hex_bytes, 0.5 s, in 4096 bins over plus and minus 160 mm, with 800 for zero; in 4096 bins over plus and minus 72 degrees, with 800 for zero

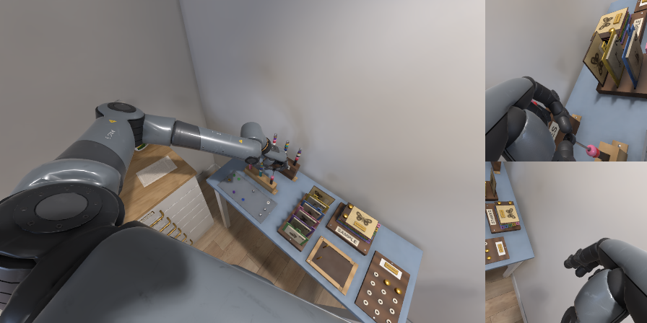R 708 197 -139, 1 96 -28, 13 28 95, 96, tips 17 -13 122, 29 106 123, 6 107 125, -18 107 121. L 135 590 408, 0 100 1, -99 0 -13, 2, tips 16 -32 107, 25 -56 109, 6 -44 66, -13 -42 58. Base. Head 22 53. Camera 1559, 0 80 60, 100 0 0

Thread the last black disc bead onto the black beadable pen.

8008008008008008000008008008008008008008008008008008008007F97E89DF800800800FFF800800800800800800800800800800800800800800800800800
